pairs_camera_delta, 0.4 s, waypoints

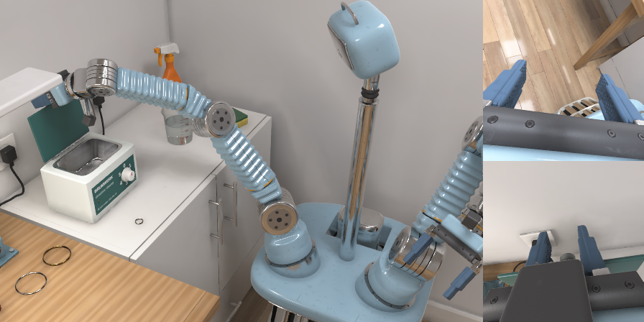R -508 -160 1417, -81 15 56, 43 -49 76, 38. L 380 232 1118, -65 76 8, -56 -54 63, 94. Camera 921, 0 -84 -55

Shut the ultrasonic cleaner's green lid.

R: position x=+41 y=+17 z=-12 rotation rx=-4.1 ry=+4.6 rz=-7.0 grip=-6 | L: position x=+0 y=+0 z=+0 rotation rx=+0.0 ry=+0.0 rz=+0.1
